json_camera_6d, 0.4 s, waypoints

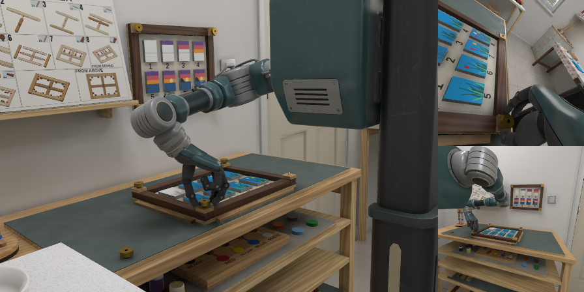R -33 120 914, 4 98 19, 93 -10 34, 29, tips 15 25 124, 23 69 125, 6 69 125, -10 40 66, -22 40 59. Base. Camera 357, -4 -98 -19
{"arm": {"position": [-0.033, 0.120, 0.914], "rotation": [-0.353, -0.160, 0.922, 0.935, -0.103, 0.340], "gripper": 0.029, "thumb": [0.015, 0.025, 0.124], "index": [0.023, 0.069, 0.125], "middle": [0.006, 0.069, 0.125], "ring": [-0.010, 0.040, 0.066], "little": [-0.022, 0.040, 0.059]}, "base": [0.000, 0.000, 0.000]}

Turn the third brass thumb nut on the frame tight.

{"arm": {"position": [-0.033, 0.121, 0.914], "rotation": [-0.360, -0.163, 0.919, 0.932, -0.104, 0.347], "gripper": 0.020, "thumb": [0.015, 0.030, 0.124], "index": [0.023, 0.064, 0.125], "middle": [0.006, 0.065, 0.125], "ring": [-0.010, 0.040, 0.066], "little": [-0.022, 0.040, 0.059]}, "base": [0.000, 0.001, 0.001]}
